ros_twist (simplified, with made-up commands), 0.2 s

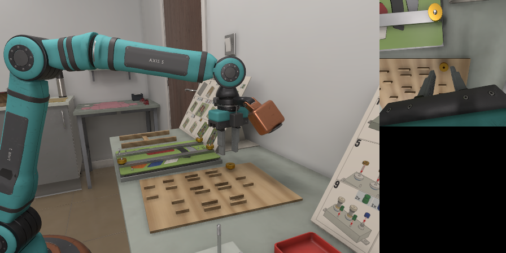R 620 -491 67, -1 1 -100, 99 -15 -1, 36. Camera 112 -980 310, 58 78 -24, 79 -61 -4

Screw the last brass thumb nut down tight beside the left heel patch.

twist: {linear: {x: -0.003, y: -0.003, z: -0.025}, angular: {x: 0.01, y: -0.03, z: 0.25}}
gripper: {position: 0.036}
